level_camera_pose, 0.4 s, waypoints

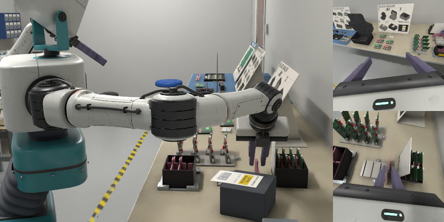R 247 404 1108, 7 81 58, 99 0 -12, 20. L -252 158 1570, 76 61 20, 25 0 -97, 128. Base. Camera 474, -1 22 97, 100 2 0
R562601527507581558599500488020 L437539643576561520525500403128 B500500500

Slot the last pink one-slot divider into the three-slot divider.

R562601527507581558599500488000
